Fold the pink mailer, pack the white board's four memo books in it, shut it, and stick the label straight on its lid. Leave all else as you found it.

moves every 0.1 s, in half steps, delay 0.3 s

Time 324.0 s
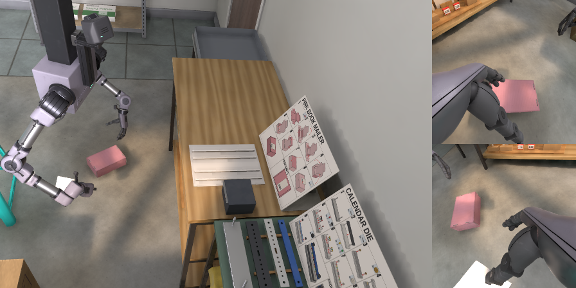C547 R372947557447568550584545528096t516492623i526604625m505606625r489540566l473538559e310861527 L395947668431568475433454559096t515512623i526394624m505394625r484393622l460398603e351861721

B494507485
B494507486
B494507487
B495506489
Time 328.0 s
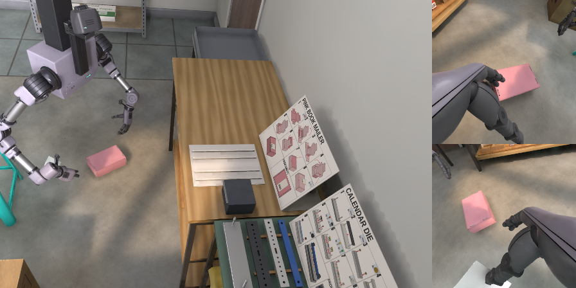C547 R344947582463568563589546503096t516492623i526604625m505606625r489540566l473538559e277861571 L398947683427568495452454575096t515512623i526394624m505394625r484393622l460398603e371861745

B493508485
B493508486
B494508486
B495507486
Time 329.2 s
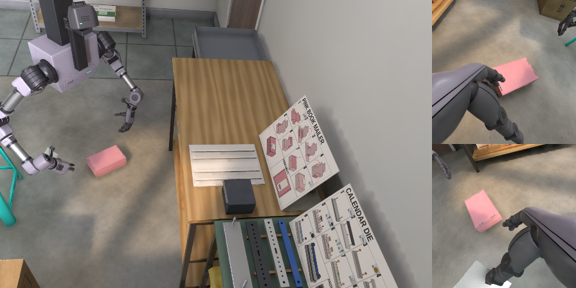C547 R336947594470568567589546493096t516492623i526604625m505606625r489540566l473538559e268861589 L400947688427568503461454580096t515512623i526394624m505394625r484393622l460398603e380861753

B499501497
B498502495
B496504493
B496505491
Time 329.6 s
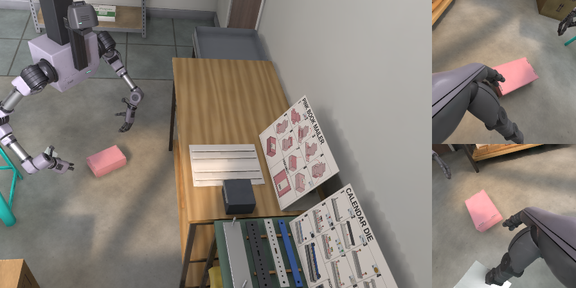C547 R335947595471568567589546493096t516492623i526604625m505606625r489540566l473538559e267861591 L400947688427568504462454580096t515512623i526394624m505394625r484393622l460398603e381861754

B495506489
B495507487
B494507486
B494507486
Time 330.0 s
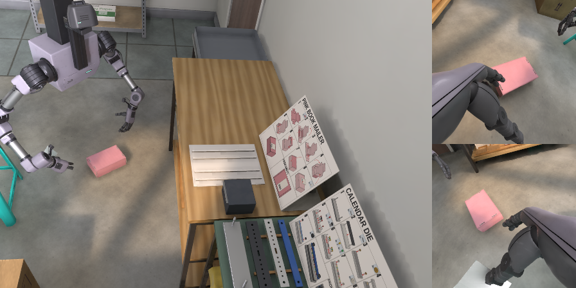C547 R333947598472568568589546491096t516492623i526604625m505606625r489540566l473538559e265861596 L401947689427568506464454581096t515512623i526394624m505394625r484393622l460398603e383861755

B493508486
B493508485
B494508485
B494507486
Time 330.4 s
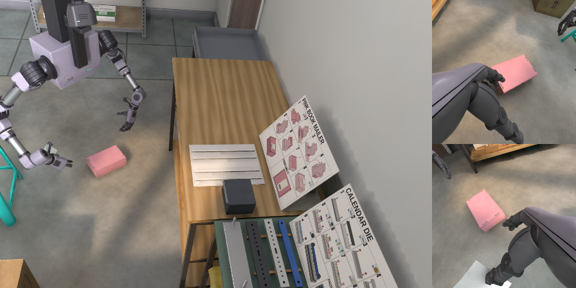C547 R331947602475568569588545487096t516492623i526604625m505606625r489540566l473538559e262861604 L402947691427568509467454583096t515512623i526394624m505394625r484393622l460398603e387861758

B494507487
B495507488
B495506489
B496505491
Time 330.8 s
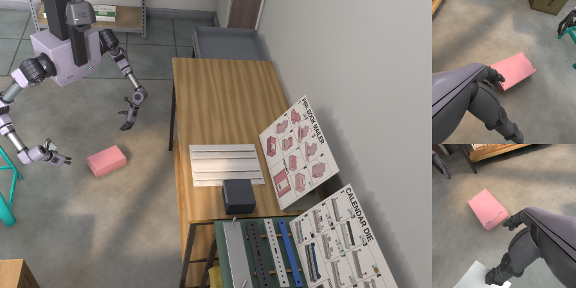C547 R328947608478568570587545483096t516492623i526604625m505606625r489540566l473538559e260861612 L403947693428568512471454584096t515512623i526394624m505394625r484393622l460398603e391861760

B497504493
B498503495
B498501497
B499501498
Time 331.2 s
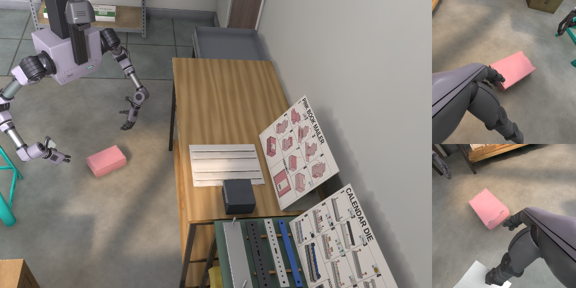C547 R326947612480568570587546480096t516492623i526604625m505606625r489540566l473538559e259861617 L404947695428568514474454585096t515512623i526394624m505394625r484393622l460398603e394861762

B499502496
B496504491
B493507486
B492510482
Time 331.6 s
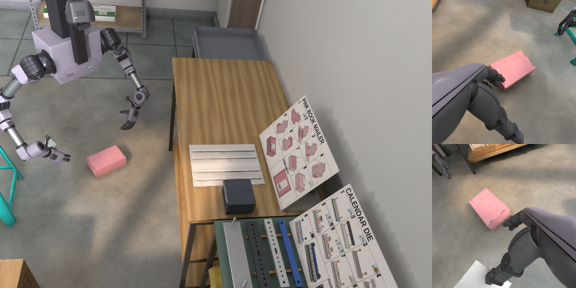C547 R326947613481568571587545479096t516492623i526604625m505606625r489540566l473538559e258861619 L404947695428568515474454585096t515512623i526394624m505394625r484393622l460398603e394861762

B491512479
B491512479
B491511480
B492509482
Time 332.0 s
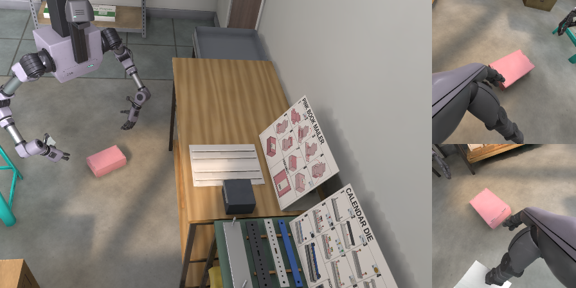C547 R324947617484568571586545476096t516492623i526604625m505606625r489540566l473538559e257861626 L405947696429568518478454586096t515512623i526394624m505394625r484393622l460398603e398861764

B494507486
B497504491
B499502496
hold
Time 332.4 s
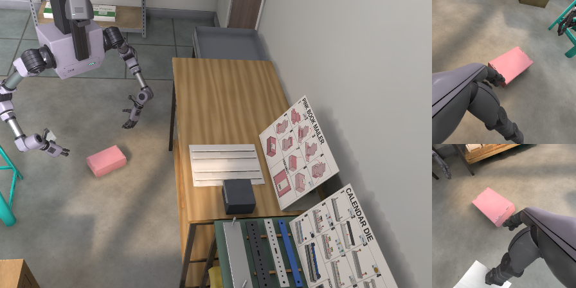C547 R321947626489568572584545470096t516492623i526604625m505606625r489540566l473538559e254861639 L408947699430568522483454587096t515512623i526394624m505394625r484393622l460398603e405861767

hold
hold
hold
hold
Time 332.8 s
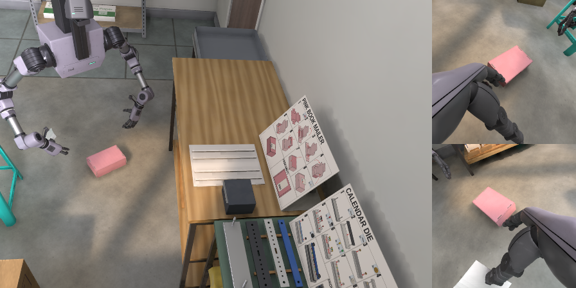C547 R321947627489568572584545469096t516492623i526604625m505606625r489540566l473538559e254861641 L408947700431568523484454588096t515512623i526394624m505394625r484393622l460398603e406861768

hold
hold
hold
hold
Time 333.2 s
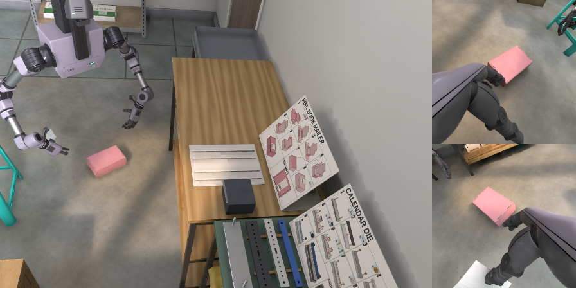C547 R321947627489568572584546470096t516492623i526604625m505606625r489540566l473538559e254861641 L408947700431568523484454588096t515512623i526394624m505394625r484393622l460398603e406861768

hold
hold
hold
hold
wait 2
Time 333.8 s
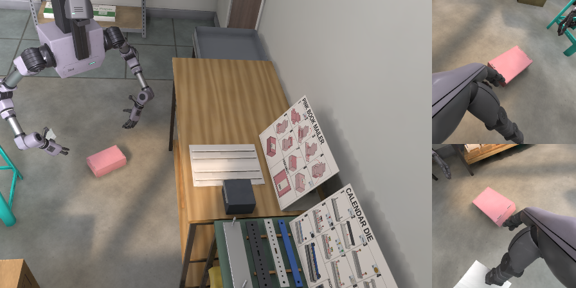C547 R321947627489568572584546470096t516492623i526604625m505606625r489540566l473538559e254861641 L408947700431568523484454588096t515512623i526394624m505394625r484393622l460398603e406861768

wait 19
R520530507 L503530490
R541558514 L503558480
R549568515 L503566475500502500500
R545564513 L505562476
R540560512499502498500 L501562479
R533558513 L497562482
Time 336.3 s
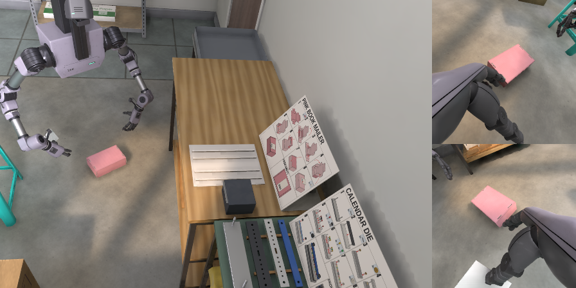C547 R325953629489568573584546470096t516492623i526604625m505606625r489540566l473538559e261866643 L408953698430568523484454588096t515512623i526395624m505394625r484393622l460398603e404865763

R524556512 L495556486
R523554513 L493554488
R520552513 L491552489
R516550511498500501500 L491550492
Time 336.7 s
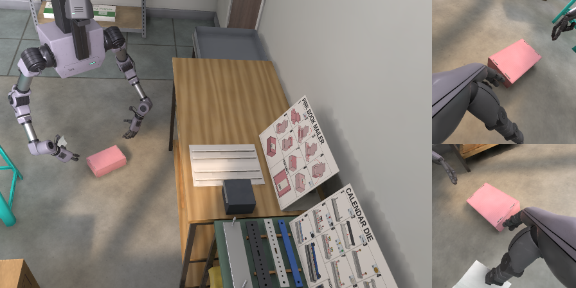C547 R334968632490568573584545469096t516492623i526604625m505606625r489540566l473538559e277876646 L408969693430568524485454588096t515512623i526395624m505394625r484393622l460398603e403874748

R512548509 L491548492
R510546510 L490546490
R509542508 L488542491
R508538504 L490538490
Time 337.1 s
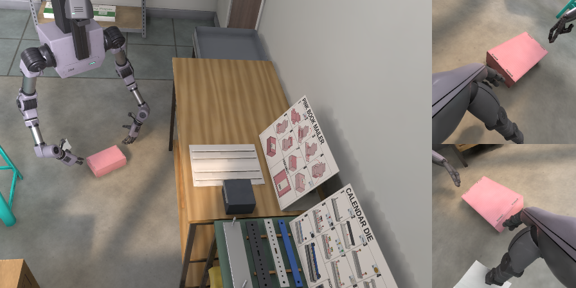C547 R338980635490568573584545469096t516492623i526604625m505606625r489540566l473538559e287879644 L406980691430568524485454588096t515512623i526395624m505394625r484393622l460398603e404879738

R504522502 L494524495
hold
hold
hold
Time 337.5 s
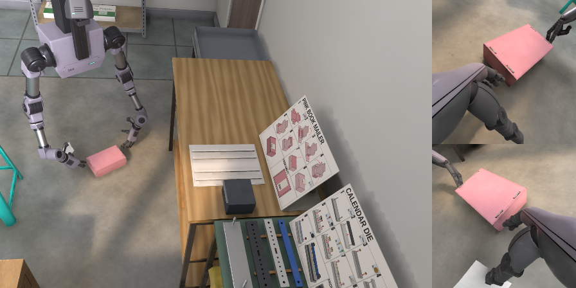C547 R340989636490568573584545469096t516492623i526604625m505606625r489540566l473538559e294882640 L404989689430568524485454588096t515512623i526395624m505394625r484393622l460398603e406881730

hold
hold
R502502496
hold
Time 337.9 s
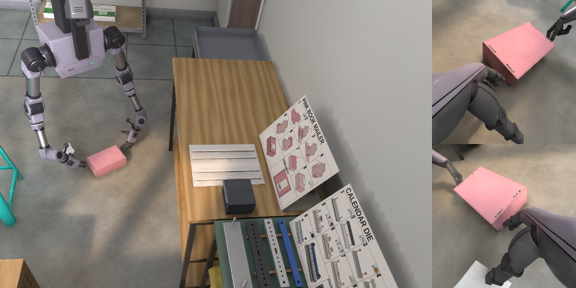C547 R340989636490568572584545469096t516492623i526604625m505606625r489540566l473538559e294881641 L404989689431568524485454588096t515512623i526395624m505394625r484393622l460398603e405881730

hold
hold
hold
hold
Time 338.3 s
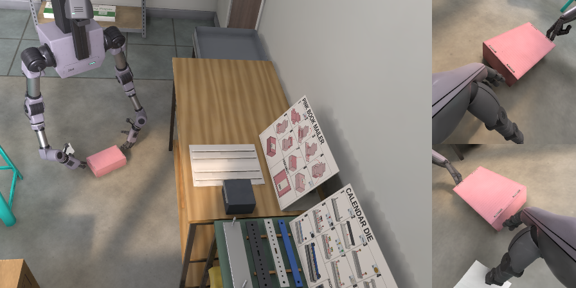C547 R340989636490568572584545469096t516492623i526604625m505606625r489540566l473538559e294882640 L404989688431568524485454588096t515512623i526395624m505394625r484393622l460398603e405881730

hold
hold
hold
R504500505 L495500496
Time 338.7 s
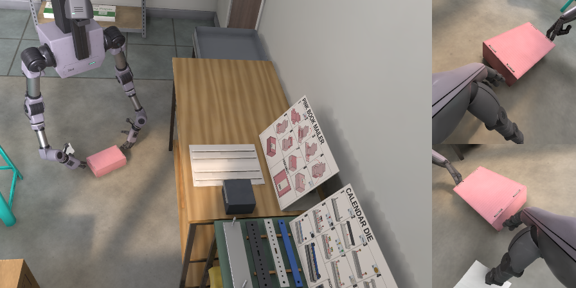C547 R340989636490568572584545469096t516492623i526604625m505606625r489540566l473538559e294882640 L404989689431568524485454588096t515512623i526395624m505394625r484393622l460398603e405881730

R509500508 L491500492
R512500509 L488500491
R509500506 L491500492500502500500
R508500507 L492500493
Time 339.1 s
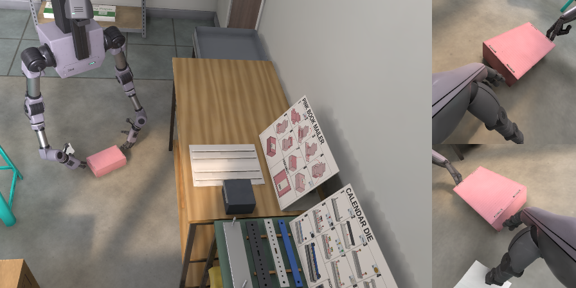C547 R340989636490568572584545469096t516492623i526604625m505606625r489540566l473538559e294882640 L404989688431568524485454588096t515512623i526395624m505394625r484393622l460398603e405881730

R508500507 L494500492
R509500508i500503499 L491500494i500500501
R507498510i501505498 L489498496i500497499
R506500511
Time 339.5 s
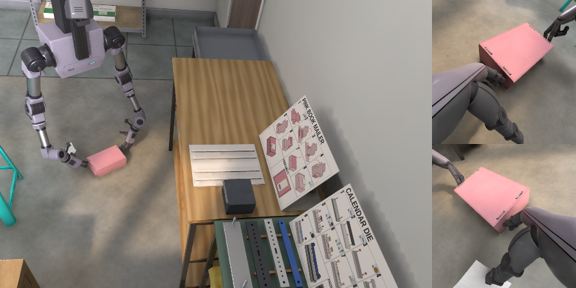C547 R342989637490568572583545469096t516492623i526603625m505606625r489540566l473538559e295882641 L402989687431568524486454588096t515512623i526396624m505394625r484393622l460398603e404881729

Ri501507497
Ri501509497 Li501491497
Ri501510496 Li501490497
Ri501511496
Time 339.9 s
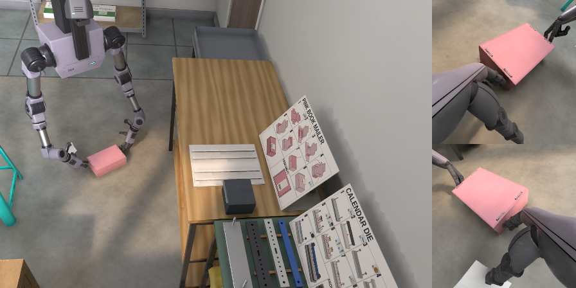C547 R343989638490569572583546467096t516492623i525600626m505606625r489540566l473538559e295882642 L401989686431569524485454587096t515512623i525401626m505394625r484393622l460398603e403881730

Ri501512495 Li501491497
Ri501512495 Li501493497
R509500506i501513495 Li501494498
R512498506 L491500492i500495498
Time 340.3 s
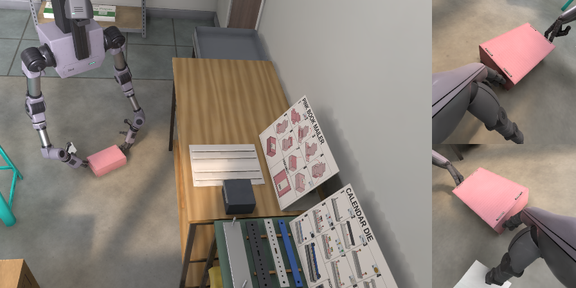C547 R343989638490569572583545467096t516492623i525601626m505606625r489540566l473538559e295882642 L402989686431569524484454587096t515512623i525399625m505394625r484393622l460398603e403881730

R513498507i501513494 L490498490i500497499
R513494507i501512495 L490492490i500496499
R514486505 L493484490i501495499
R514480502 L496478488i501493499
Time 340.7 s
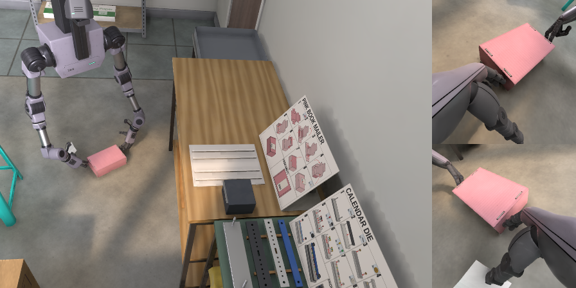C547 R343989638490569572583546467096t516492623i526605625m505606625r489540566l473538559e295882642 L401989686432569524484454587096t515512623i525402625m505394625r484393622l460398603e403881730

R516476501i501506497 L498476484i501492499
R516474498i500503498 L501474482i501491499
R516474495i500502499 L504474479
R518474494i500501500 L506474478
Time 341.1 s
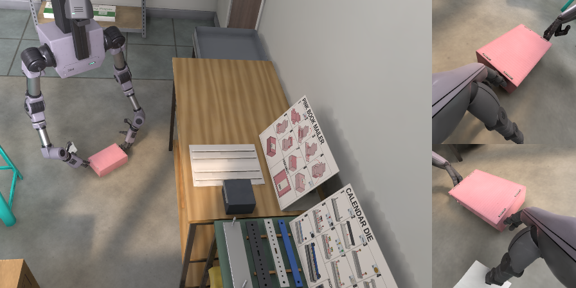C547 R344986637491569572582546467096t516492623i527611622m505606625r489540566l473538559e293881644 L402986685432569524484454587096t515512623i524409627m505394625r484393622l460398603e402880733

R516476495i500499501 L504476479i501488498
R512486499 L499484486i501487497
Li501486497
Ri500502499 L492498493
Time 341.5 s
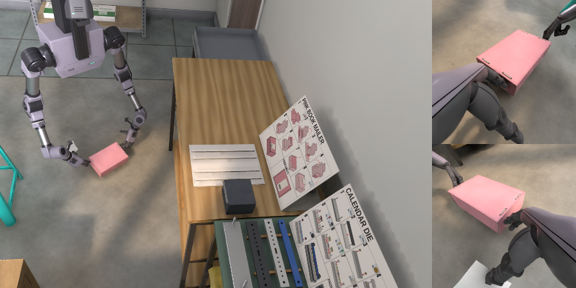C547 R347981634491569572582546466096t516492623i526609623m505606625r489540566l473538559e291881645 L404981682432569525485454587095t515512623i524411627m505394625r484393622l460398603e402880735

Li501487498
hold
hold
Ri501506498
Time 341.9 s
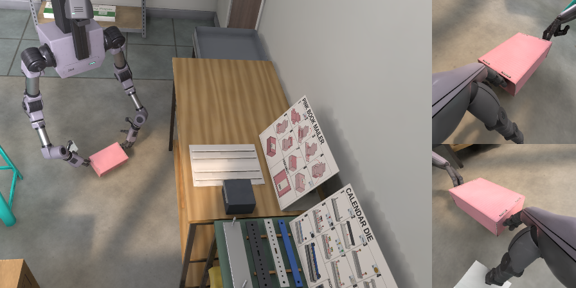C547 R347980633491569572582546467096t516492623i526605625m505606625r489540566l473538559e291881644 L405980682432569525485454587096t515512623i524409627m505394625r484393622l460398603e402880735

hold
Ri501507497
R508496507 L494496492
R510492503 L497492487
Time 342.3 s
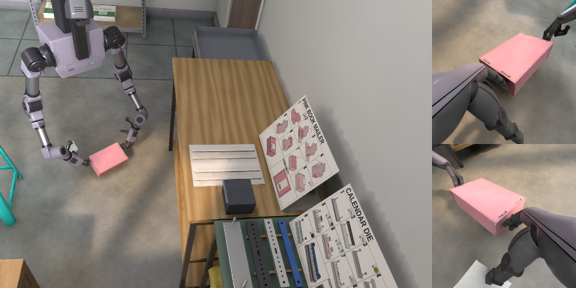C547 R347980633491569572583546467096t516492623i526603625m505606625r489540566l473538559e291881644 L405980682432569524485454587096t515512623i525408627m505394625r484393622l460398603e402880735

R514488499i500503499 L502486483
R519484495i500501500 L505482481i501488497
R523482490i500500501 L509482478
R524480489i500500501 L511482474
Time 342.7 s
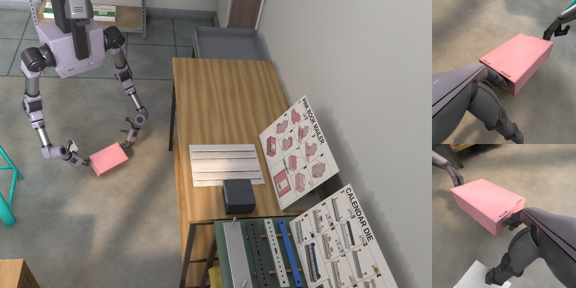C547 R348979633490569572582546467096t516492623i526604624m505606625r489540566l473538559e290881644 L405979681432569524485454587096t515512623i525408627m505394625r484393622l460398603e402880735

R526480485 L514480472i501490498
R528482484i501507497 L515480471
R529484483i501510496 L517484472i501492498
R529486483i501512496 L517486472
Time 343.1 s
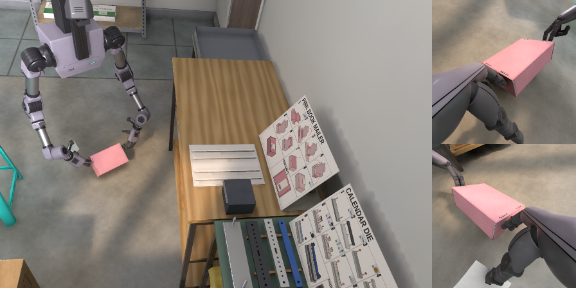C547 R351975630490569572583546467094t516492623i525596627m505606625r489540566l473538559e291881643 L409975677432569524485454587096t515512623i525406626m505394625r484393622l460398603e404880735

R529488483i502514495 L517488472i501493498
R529490483i502516494 L516490475i501493499
R527492487i502517493 L515492476i501494499
R523494490i502518493 L510494480
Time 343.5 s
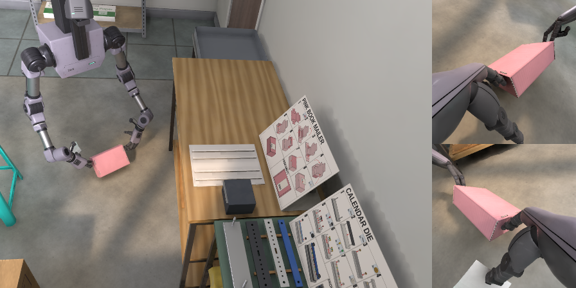C547 R356972624490569572583546468094t516492623i525596627m505606625r489540566l473538559e294882640 L414972672431569524485454587096t515512623i525405626m505394625r484393622l460398603e407880732

R519496495i502517493 L505496484i501493499
Ri502515493 Li501493499
R508500507
hold
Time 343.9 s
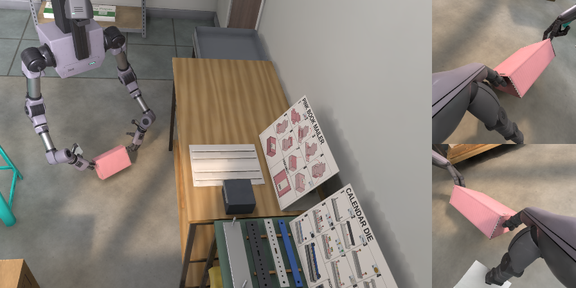C547 R360971621490569572583546467096t516492623i526603625m505606625r489540566l473538559e296882638 L417971668431569524485454587096t515512623i525408626m505394625r484393622l460398603e409881729

L494498495
Li501490498
Ri501509496 Li501489498
Ri501508496
